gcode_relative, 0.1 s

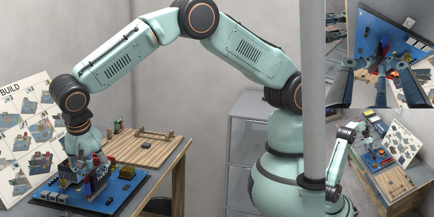R 462 294 94, 0 -35 -94, 99 -16 6, 8, tips 0 -19 144, 7 6 146, -1 8 141. Base. Camera 3 1193 605, 27 -91 -32, -96 -28 0

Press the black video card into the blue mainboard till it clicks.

G91 G1 X0.1 Y0.6 Z3.4 A0.0 B0.0 C0.0 S35.4
